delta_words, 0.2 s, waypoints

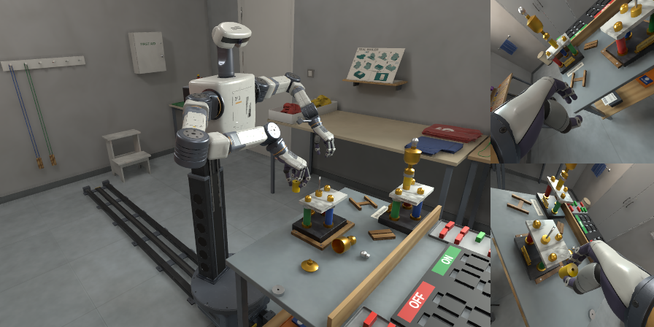R 175 534 1073, 1 100 -1, 97 -1 -23, 21, tips 15 29 124, 23 65 125, 7 65 125, -10 41 57, -22 41 51. L 371 572 1473, 0 100 0, -68 0 73, 35, tips 15 -22 124, 24 -72 125, 6 -72 126, -10 -40 66, -21 -39 60. Base. Camera 775, -1 38 92, 100 3 0

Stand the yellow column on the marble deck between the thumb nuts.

R right 49 up 27 away 30 ccw 1 close 15t501512497i499493498m499495498r500501499l500501499 L right 1 tipaway 0 open 1t500501500i500500500m500500500r500500500l500500500 B500500500
